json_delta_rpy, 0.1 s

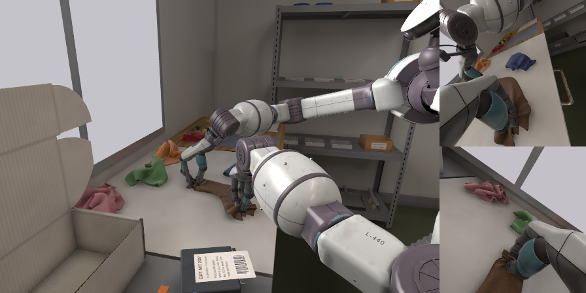R 842 -15 822, -3 1 -100, 100 0 -3, 2, tips 22 44 154, 29 67 155, 6 67 155. L 638 114 823, 1 -2 -100, -51 86 -3, 0, tips 18 -44 154, 25 -64 155, 7 -65 154. Base. Camera 539 893 1273, 21 -93 -31, -97 -23 1

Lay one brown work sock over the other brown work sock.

{"right": {"position": {"x": -0.2, "y": 0.1, "z": 1.9}, "rotation": {"roll": -0.2, "pitch": 1.4, "yaw": 0.2}, "grip": 0.00}, "left": {"position": {"x": 0.5, "y": -0.5, "z": 4.5}}}
